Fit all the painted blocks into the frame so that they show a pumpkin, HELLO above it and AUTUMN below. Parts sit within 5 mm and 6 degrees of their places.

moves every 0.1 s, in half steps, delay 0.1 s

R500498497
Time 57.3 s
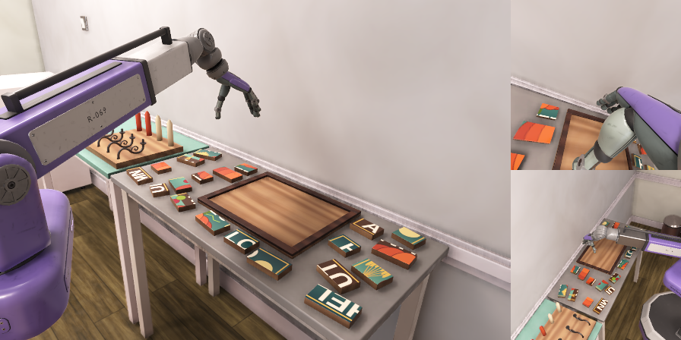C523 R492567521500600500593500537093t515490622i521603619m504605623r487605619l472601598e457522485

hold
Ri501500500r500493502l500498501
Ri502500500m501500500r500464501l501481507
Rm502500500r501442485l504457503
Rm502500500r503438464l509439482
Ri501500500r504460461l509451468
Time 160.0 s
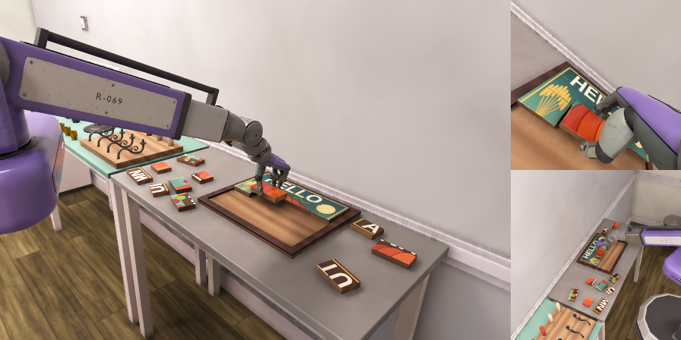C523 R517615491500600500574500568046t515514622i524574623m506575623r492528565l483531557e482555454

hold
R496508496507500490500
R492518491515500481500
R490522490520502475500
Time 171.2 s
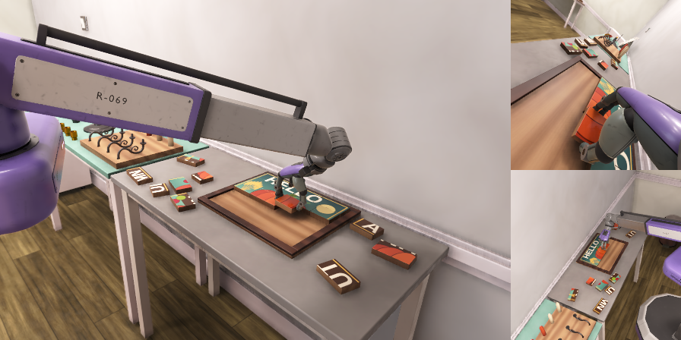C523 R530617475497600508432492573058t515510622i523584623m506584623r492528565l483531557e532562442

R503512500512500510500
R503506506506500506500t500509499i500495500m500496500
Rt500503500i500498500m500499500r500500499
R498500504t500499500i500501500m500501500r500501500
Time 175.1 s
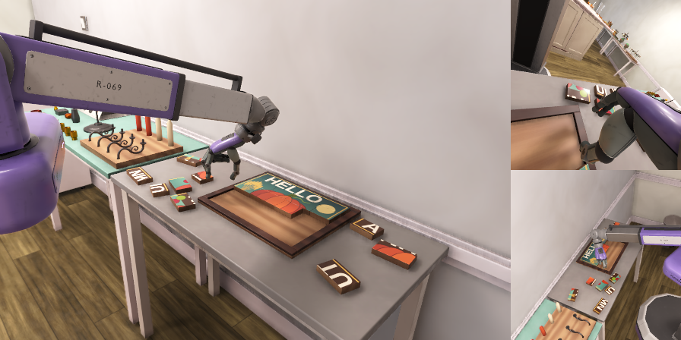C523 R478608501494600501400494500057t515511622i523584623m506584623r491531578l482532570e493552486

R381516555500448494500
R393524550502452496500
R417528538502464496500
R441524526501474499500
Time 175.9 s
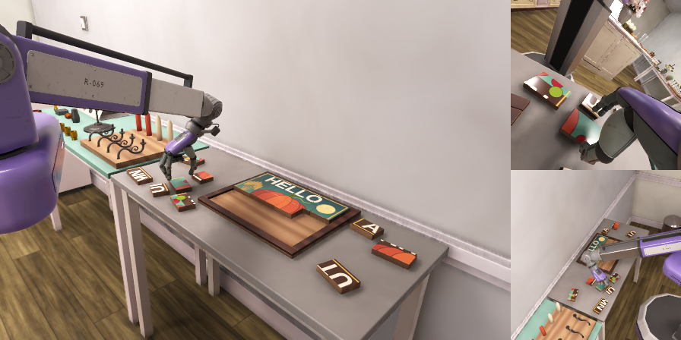C523 R447615516500600500411500454058t515511622i523584623m506584622r492531578l482532571e460557510

hold
R503502494
R506508489
R507516487
R506520489
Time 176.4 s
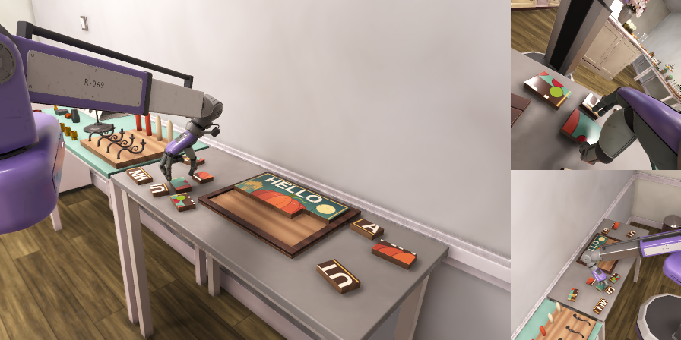C523 R448616515500600500411500454058t515511622i523584623m506584622r492531578l482532571e461558509

R503524494
R502526496i500498500m500499500
R501522499t500504500i500495500m500495500
R501516499
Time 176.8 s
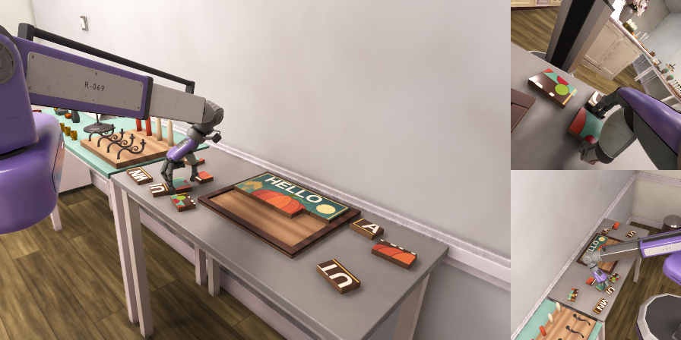C523 R448621514500600500411500454057t515511622i523583623m506584622r492531578l482532571e461563509

R499508499i500495500m500495500
Rt500502500i500495500m500496500
Rt500502500i500495500m500496500
Rt500498500i501500500m500499500
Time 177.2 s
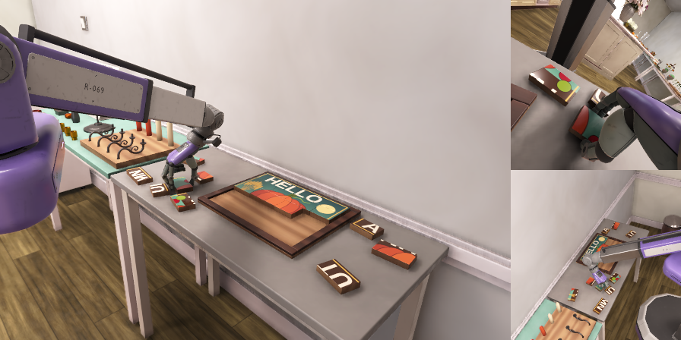C523 R448623514500600500411500454049t515514622i523577623m506578623r492531578l482532571e461564509

R501498499t500504500i500499500m500499500r500500499l501500500
Rt501509499i500497500m500497500r500499496l501500497
Rt501513498i499494499m500495499l502499496
Rr500499496
Rt501512498i499492499m500493498r500499496l502499496
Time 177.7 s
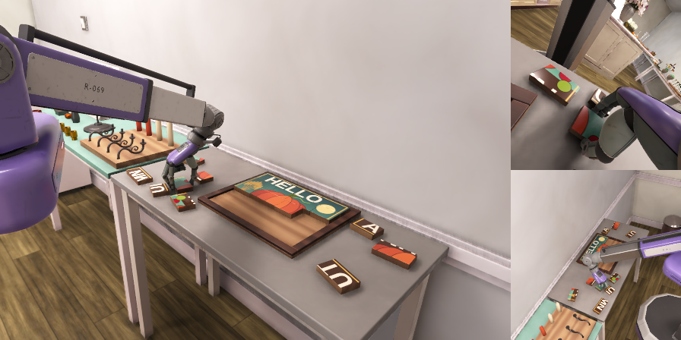C523 R448623514500600500411500454047t515516622i524577623m506577623r492530575l483531567e461564509

Rr500499496l501499496
Rt500512498m500493499r500499496
R499490499r500499496l501500496
R499476499r500499496
R504458496500502500500
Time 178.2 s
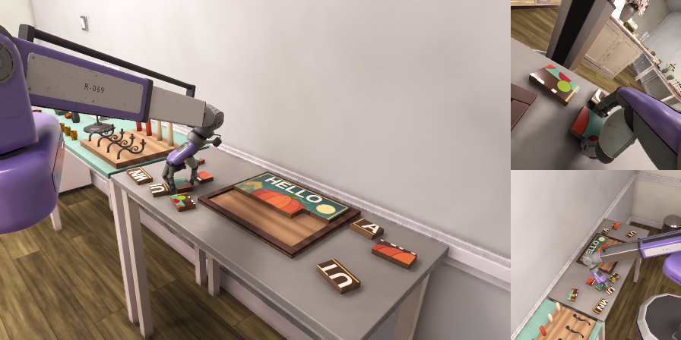C523 R448622514500600500411500454046t515515622i523576623m506577623r492529570l483530562e461562509

R512444492500510500500r500499496l500500498
R527442485500522500500
R543448476500538500500r500500496l500500498
R559460466500552500500
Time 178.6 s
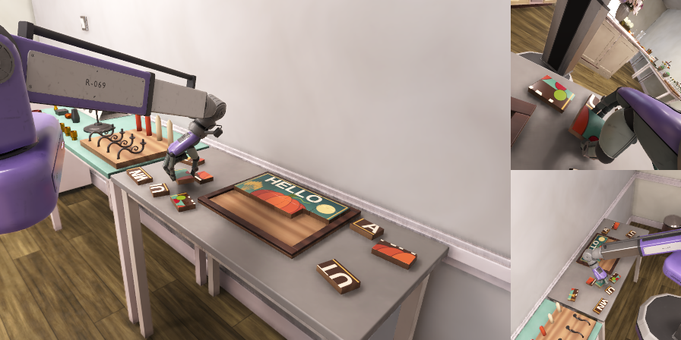C523 R452612513500600500407500463046t515515622i523576623m506577623r492528567l483530559e466554503

R572474459500564500500
R579486455500568500500t501513498i500493500r500500497l501501499
R582494455500570500500
R582498455500570500500
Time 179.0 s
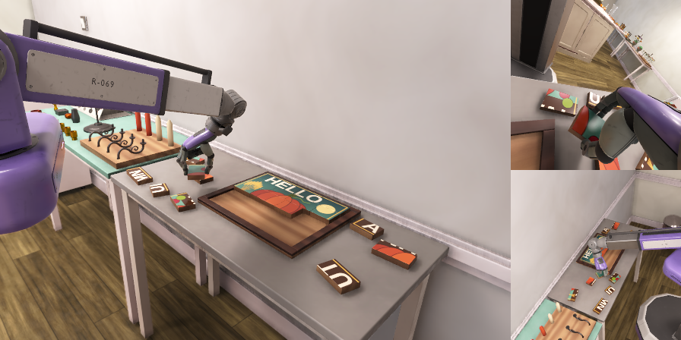C523 R465608505500600500400500504046t515515622i524576623m507577623r492528565l483531557e481550486

R580500454500570500500
R579498455501570499500
R579498455501570499500
R579498455500570497500
